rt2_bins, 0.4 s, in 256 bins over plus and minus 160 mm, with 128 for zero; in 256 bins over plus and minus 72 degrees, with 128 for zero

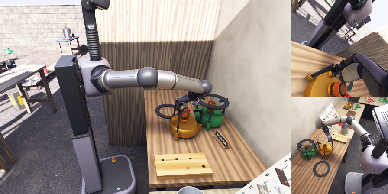R 463 -291 198, -1 3 -100, -59 81 3, 1, tips 13 29 104, 21 42 106, 5 44 104, -9 36 47. Base. Camera 67 -952 697, 25 84 -48, 96 -28 -1

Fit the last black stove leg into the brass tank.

0 128 128 123 127 129 127 255 128 128 128 128 128 128 128 128 128 128 128 128 128 128 128
